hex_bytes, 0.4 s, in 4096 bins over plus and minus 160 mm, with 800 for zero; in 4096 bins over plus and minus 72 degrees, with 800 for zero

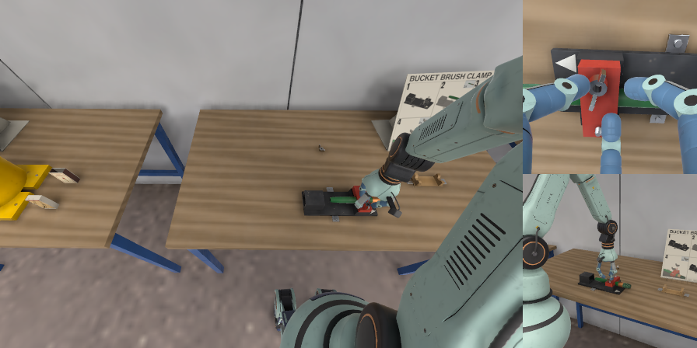R 342 613 292, 0 100 0, -88 1 47, 33, tips 0 -28 147, 19 11 146, -20 13 146. Base. Camera 698, 0 84 54, 100 0 0

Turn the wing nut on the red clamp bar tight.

84C8317FE800800800A9180081B808800800800800800800800800800
